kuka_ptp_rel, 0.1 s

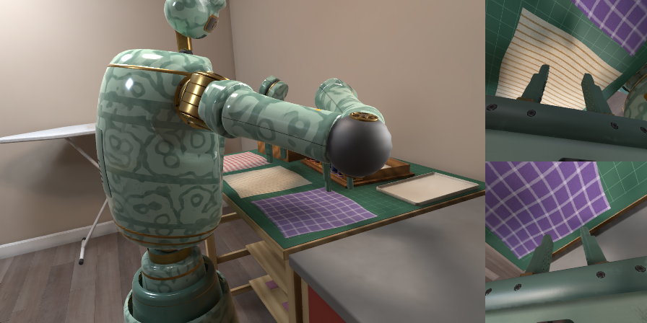R joints 74 65 -63 135 120 -119 38, 395 -260 873, 5 2 -100, 93 -37 3, 42. L joints 83 19 -73 122 132 -139 78, 378 41 882, -1 1 -100, -96 -29 0, 50. Torso joints 227. Base. Camera -77 -908 1164, 32 91 -26, 93 -36 -8

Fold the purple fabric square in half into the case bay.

R: PTP_REL {A1 -0.36, A2 0.65, A3 0.03, A4 0.99, A5 0.39, A6 -0.34, A7 -2.38}
L: PTP_REL {A1 -0.93, A2 -2.78, A3 -0.19, A4 -2.18, A5 -1.12, A6 -0.27, A7 -2.93}
L: GRIP(46.0)
